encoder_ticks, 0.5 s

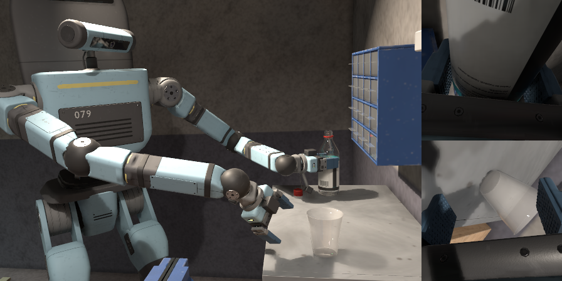R joints 70 -15 -82 32 -81 43 -159, 736 239 985, 16 69 -71, -26 72 64, 94. L joints -3 54 -7 101 -38 -82 93, 511 712 1034, 36 93 0, -93 36 0, 75. Torso joints 401. Camera 1451 -439 1376, -82 55 -17, 56 83 -6
2842,1881,1115,2418,1123,2540,237,94,2010,2660,1968,3194,1618,1119,3101,75,401

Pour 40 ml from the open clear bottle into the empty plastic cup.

2842,1883,1115,2420,1123,2540,237,94,2074,2665,1904,3254,1629,1113,2991,65,402
